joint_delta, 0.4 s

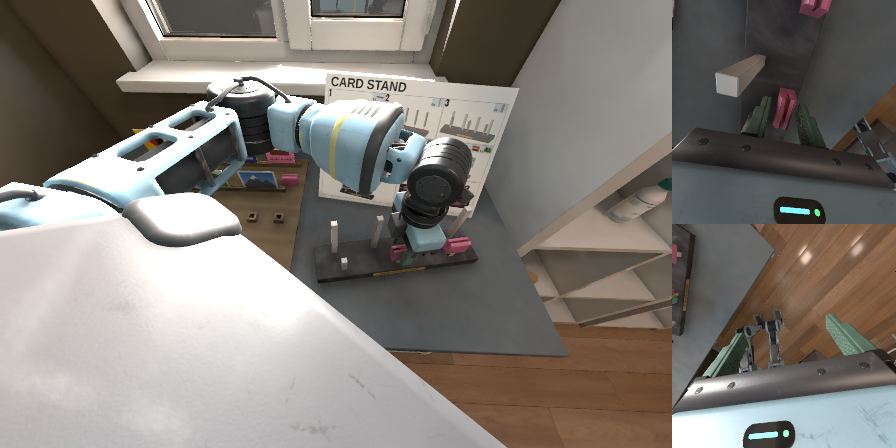R joints 141 62 -78 125 -64 107 -111, 375 -270 287, 1 1 -100, -1 -100 -1, 110. L joints 115 27 -91 108 84 -88 37, 460 77 69, 0 -1 -100, -69 -73 0, 36. Torso joints 349. Base. Head 38 54. Camera 191 45 480, 46 36 -81, 61 -79 0

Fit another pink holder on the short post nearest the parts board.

R498501499501499499500500 L533501519505539476503500 T501 B500500500
